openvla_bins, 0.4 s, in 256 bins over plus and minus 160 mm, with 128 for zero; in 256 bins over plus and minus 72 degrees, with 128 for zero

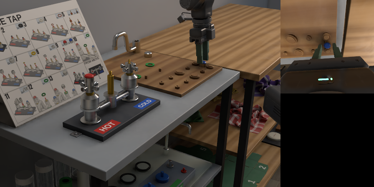R 232 -129 1569, 8 94 34, 56 -32 76, 36. Base. Camera 546, 1 -92 -40

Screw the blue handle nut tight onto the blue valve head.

128 139 132 128 128 128 83 128 128 128
